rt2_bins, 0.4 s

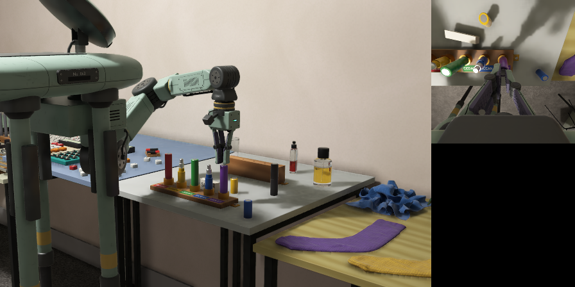R 491 -240 143, 0 0 -100, -9 -100 0, 8. Base. Camera -848 -1199 512, 79 58 -19, 60 -80 0

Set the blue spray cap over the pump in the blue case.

0 108 90 129 128 128 128 167 128 128 128
